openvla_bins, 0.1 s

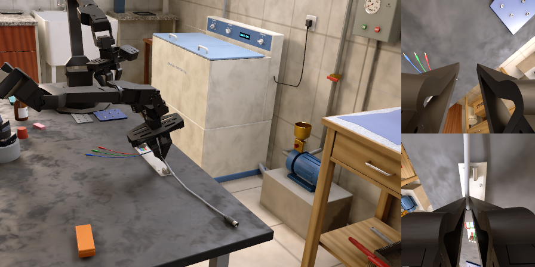R -108 62 1177, 9 78 62, -86 37 -34, 5. L -284 -139 1359, 8 92 37, 43 -37 82, 24. Camera 1346, 7 -92 -37

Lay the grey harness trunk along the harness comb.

128 132 130 128 128 128 1 128 128 128 128 128 128 94
